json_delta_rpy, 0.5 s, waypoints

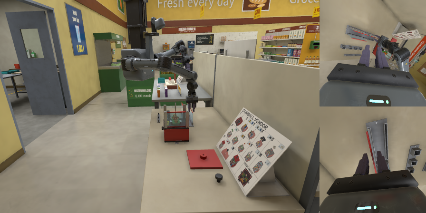R 516 -63 115, 0 0 -100, -90 -43 0, 26. L 405 192 416, 37 -43 -82, 53 -63 57, 20. Base. Camera 895 -1457 631, -41 85 -32, 90 43 -3

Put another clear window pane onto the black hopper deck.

{"right": {"position": {"x": -0.1, "y": 0.0, "z": 0.1}, "rotation": {"roll": 0.1, "pitch": -0.1, "yaw": 0.6}, "grip": 0.00}, "base": {"forward": 0.3, "left": -0.5, "turn_left": 0.0}}
